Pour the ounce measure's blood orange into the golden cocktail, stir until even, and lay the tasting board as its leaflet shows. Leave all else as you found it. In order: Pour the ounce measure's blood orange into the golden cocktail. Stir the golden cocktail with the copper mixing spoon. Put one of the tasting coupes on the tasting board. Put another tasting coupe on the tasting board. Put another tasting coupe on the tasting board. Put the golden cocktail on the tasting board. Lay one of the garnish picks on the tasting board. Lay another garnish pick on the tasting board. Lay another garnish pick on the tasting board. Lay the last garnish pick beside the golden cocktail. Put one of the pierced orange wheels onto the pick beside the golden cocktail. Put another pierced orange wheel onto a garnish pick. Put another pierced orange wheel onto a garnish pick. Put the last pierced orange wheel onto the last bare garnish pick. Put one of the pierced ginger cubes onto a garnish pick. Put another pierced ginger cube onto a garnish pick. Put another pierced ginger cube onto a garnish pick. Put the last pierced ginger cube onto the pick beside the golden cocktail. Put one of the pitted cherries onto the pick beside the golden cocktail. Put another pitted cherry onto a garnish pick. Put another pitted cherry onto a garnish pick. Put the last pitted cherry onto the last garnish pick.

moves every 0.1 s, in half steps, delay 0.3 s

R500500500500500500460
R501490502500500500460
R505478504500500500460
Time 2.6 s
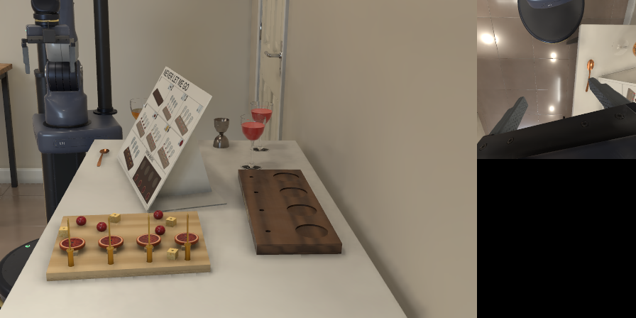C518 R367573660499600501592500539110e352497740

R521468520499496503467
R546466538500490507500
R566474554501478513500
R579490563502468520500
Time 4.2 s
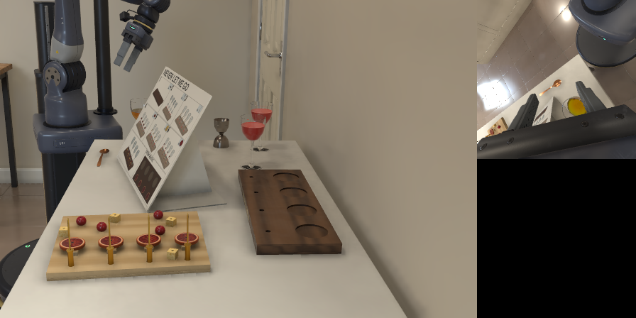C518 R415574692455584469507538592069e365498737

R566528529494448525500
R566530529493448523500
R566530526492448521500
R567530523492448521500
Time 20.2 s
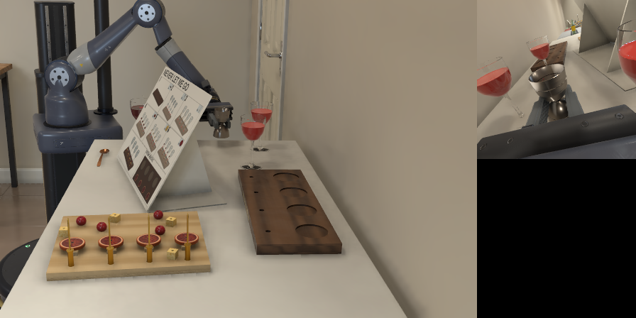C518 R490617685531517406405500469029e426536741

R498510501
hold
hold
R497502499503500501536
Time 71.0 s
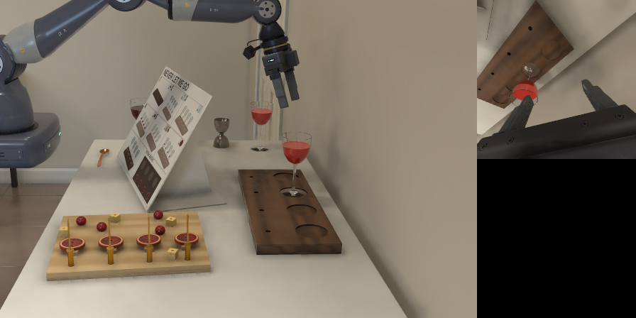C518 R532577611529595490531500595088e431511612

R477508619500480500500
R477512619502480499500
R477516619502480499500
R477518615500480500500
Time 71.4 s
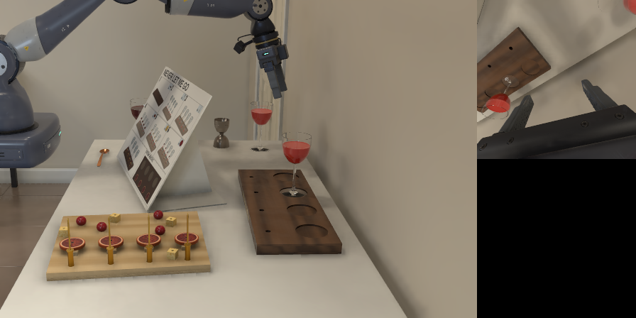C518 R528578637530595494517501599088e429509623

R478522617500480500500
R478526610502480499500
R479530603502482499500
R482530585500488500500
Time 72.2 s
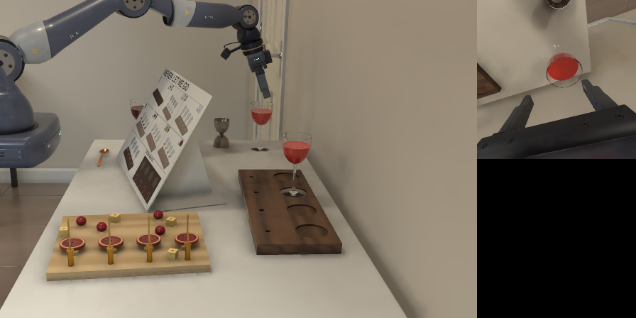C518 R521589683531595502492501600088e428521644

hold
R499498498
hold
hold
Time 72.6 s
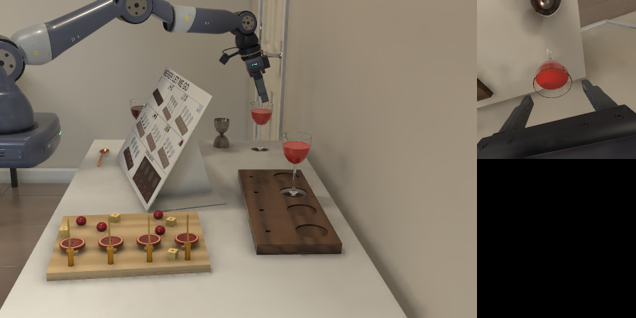C518 R520592686531595502491500600088e428522646

hold
hold
R499496496
R498496494
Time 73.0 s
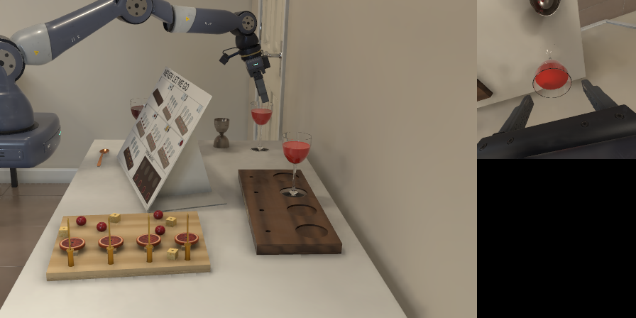C518 R520592686531595502491500600088e428523646

hold
hold
hold
R499508498
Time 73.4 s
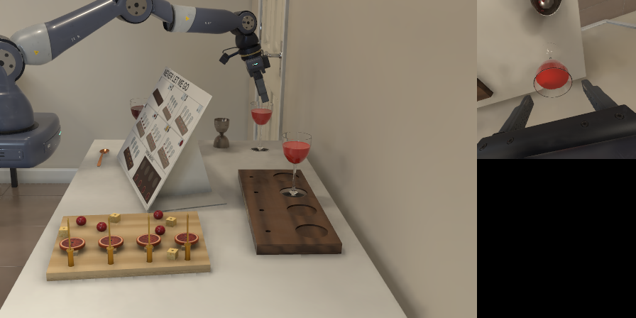C518 R520592685531595502491500600088e428522646

R499518496
R499530496
R500540494
R500544496
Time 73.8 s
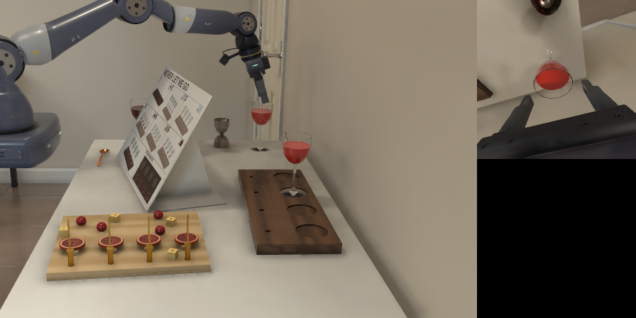C518 R520594685531595502491500600088e428523646

R499540496
R497528499
R497518499
hold
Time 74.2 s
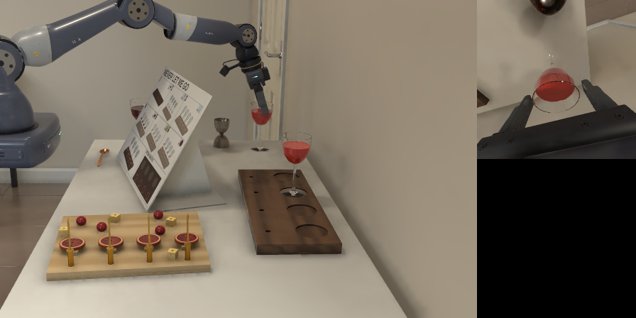C518 R521603685531595502491500600088e429527646

hold
hold
R499498496500500500467
hold
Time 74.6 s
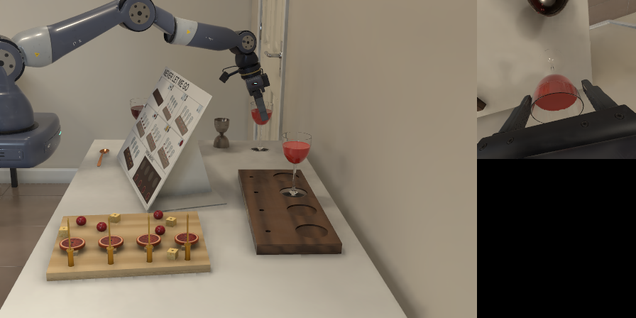C518 R521606685531595502491500600088e430528646

hold
hold
hold
hold
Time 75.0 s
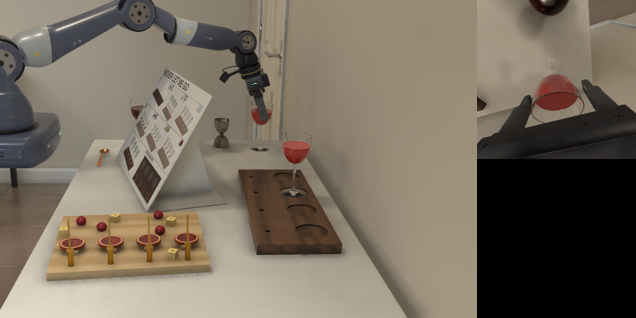C518 R521606685531595502491500600088e430528646

R499490496
R499480492
R503464480
R505456464502502499500
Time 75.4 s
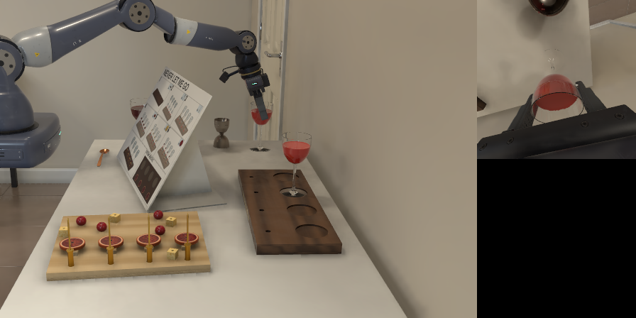C518 R521606685531595502491501600068e430528646

R510452440502508499500
R513456421500512500500
R516462407500516500500
R517470403500516500500
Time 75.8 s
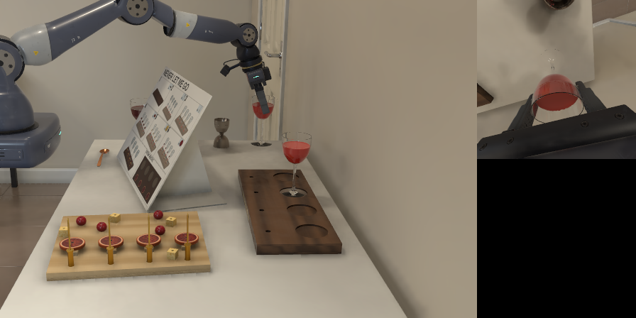C518 R522598677531595502494500600068e429521642

R517476403500516500500
R517480403500518500500
R517484398500518500500
R517486398500518500500
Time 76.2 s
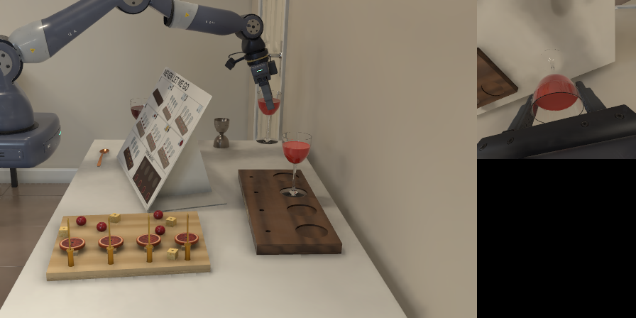C518 R526592657531595499506500600068e430515632

R518490400500518500500
R518492400500518500500
R516498401500516500500
R515500403499516498500
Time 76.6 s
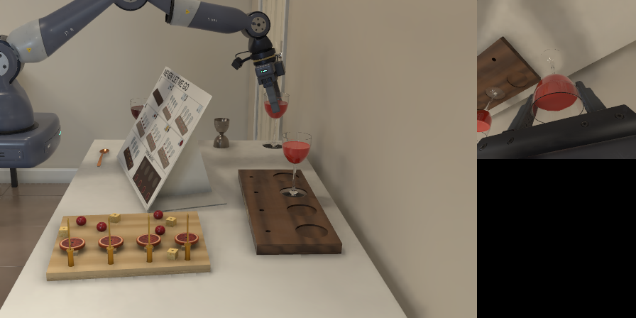C518 R530589636530595495519500598068e431513623

R514504412499516498500
R512508424498512501500
R508514441498508501500
R506516457
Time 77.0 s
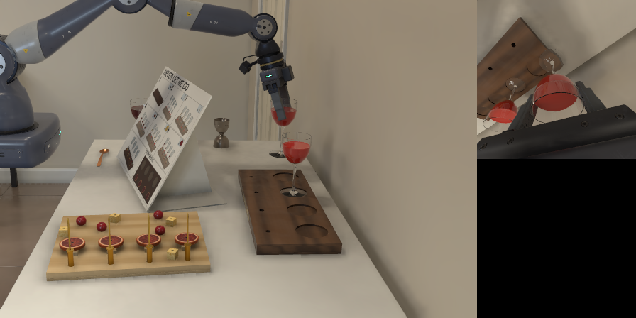C518 R533590615530595491531499595068e433515614

R503514475500502500500
R500510489
R499504496
hold
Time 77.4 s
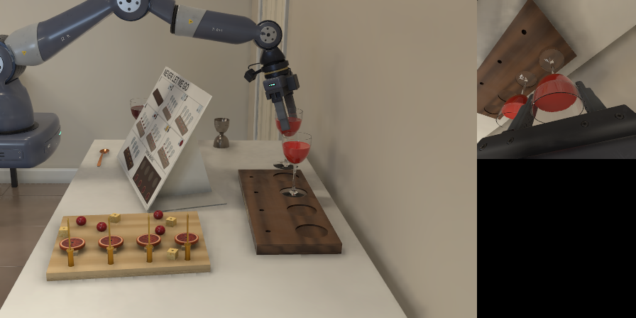C518 R535594605529595489535500594068e435519609

hold
hold
hold
hold
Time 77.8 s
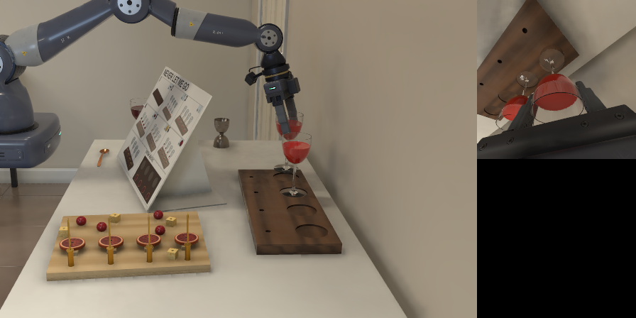C518 R535594605529595489535500594068e436519609

R496496501
hold
hold
hold
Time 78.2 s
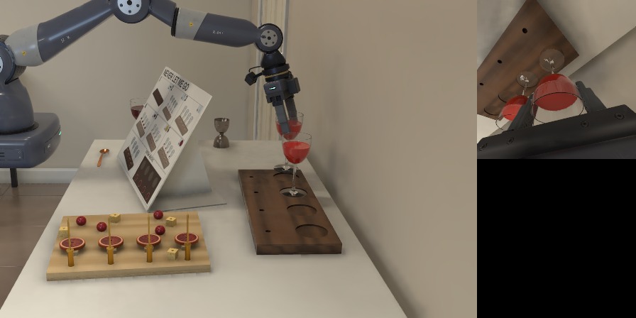C518 R535594605529595489535500594068e436519609

R501504502498500501500
R503512503494500500500
R502516506490500502500
R500512506490500502500
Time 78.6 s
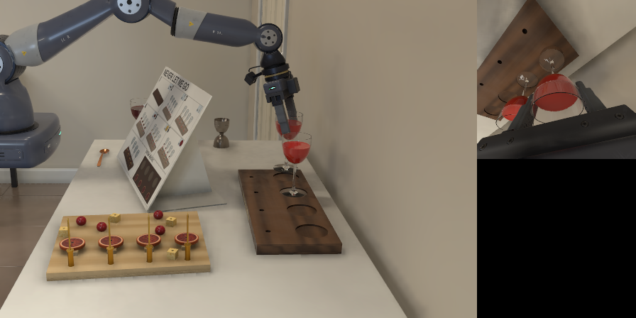C518 R535595605528595488535501594068e436520609

R500510504493500503500
R499508503494500502500
R498506501
R498504501
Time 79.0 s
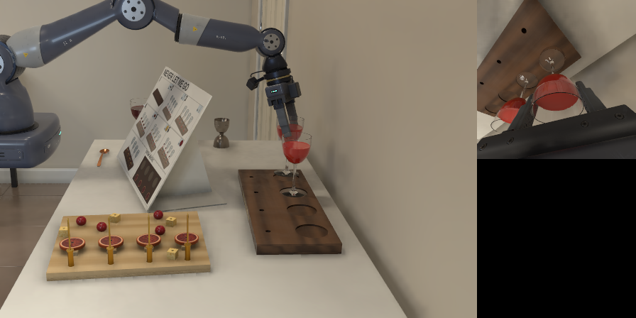C518 R536598607526595482535508593068e438524612

R499502503
R500498504
R500498506
hold
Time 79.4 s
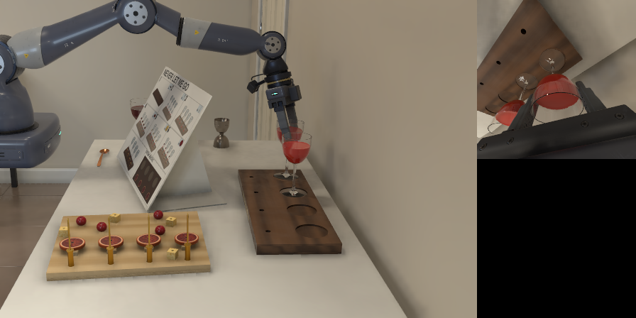C518 R536600607526595481535509593068e438526613

R497498497506500498500
R494498491511500496500
R495502487513500495500
R495504487511500496500
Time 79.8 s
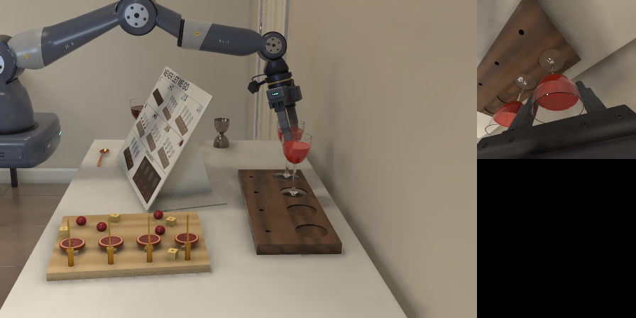C518 R536600608526595482535508593068e438526613

R494502491
hold
hold
R497502499501500502520
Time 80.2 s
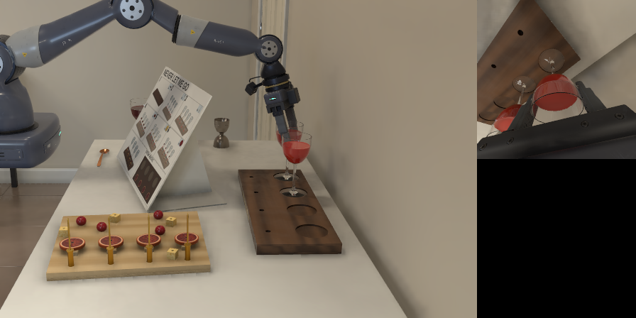C518 R535601605530595489535500594068e437522609

hold
hold
hold
hold
